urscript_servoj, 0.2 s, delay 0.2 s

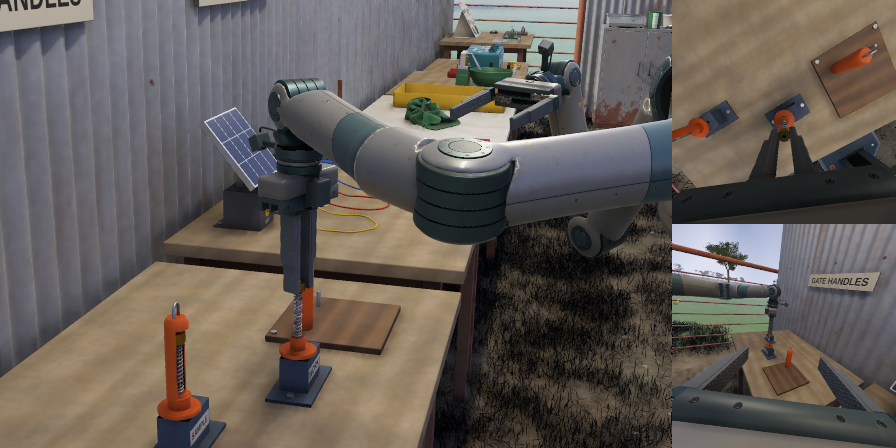R joints 12 32 42 143 -76 90 -10, 423 -278 342, 56 80 -21, 82 -58 0, 128. L joints 84 36 -78 88 -95 98 26, 670 228 174, 0 0 -100, -43 -90 0, 20. Torso joints 722. Base. Camera 409 1411 627, 17 -94 -29, -98 -18 2
servoj([0.2072, 0.5581, 0.7288, 2.4891, -1.3305, 1.5631, -0.1673]) # right
rq_move(0) # right
servoj([1.4724, 0.6333, -1.3644, 1.5414, -1.6569, 1.7166, 0.4506]) # left
rq_move(215) # left
set_torso([0.722])
set_base([0.000, 0.000, 0.0000])

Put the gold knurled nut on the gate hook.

servoj([0.2083, 0.5589, 0.7278, 2.4888, -1.3309, 1.5628, -0.1664]) # right
servoj([1.4826, 0.6347, -1.3882, 1.5423, -1.6487, 1.7001, -0.5711]) # left
rq_move(231) # left
set_base([0.000, 0.000, -0.0003])
